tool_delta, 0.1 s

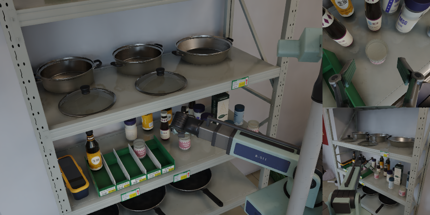R 71 944 1332, 10 74 66, 99 1 -16, 82. Base. Camera 1075, -2 51 86, 100 5 0

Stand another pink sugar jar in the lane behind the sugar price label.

R500500505500500500500
